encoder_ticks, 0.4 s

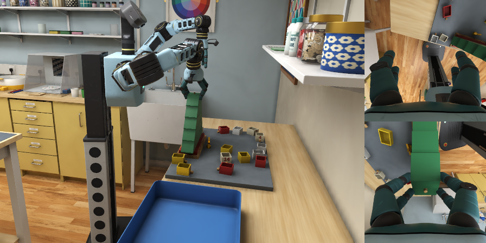R joints 125 70 -101 130 118 -81 -105, 362 -170 1147, 8 31 -95, -97 25 0, 46, tips 18 -30 130, 19 32 131, -19 32 131, -19 -31 130. L joints 144 38 -116 96 -49 97 -39, 424 163 1246, 0 0 -100, 0 -100 0, 112, tips 19 66 131, 19 -66 131, -19 -66 131, -19 66 131. Torso joints 742. Base. Camera 242 -1441 1417, 5 95 -30, 100 -5 2
3475,2846,898,3523,3393,1122,853,46,18,-30,130,19,32,131,-19,32,131,-19,-31,130,3688,2477,731,3141,1496,3151,1607,112,19,66,131,19,-66,131,-19,-66,131,-19,66,131,742,0,0,2048

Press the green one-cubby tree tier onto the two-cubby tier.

3475,2845,898,3522,3392,1122,853,57,18,-37,130,19,39,131,-19,39,131,-19,-38,131,3687,2477,730,3141,1496,3151,1606,112,19,66,131,19,-66,131,-19,-66,131,-19,66,131,742,0,0,2048
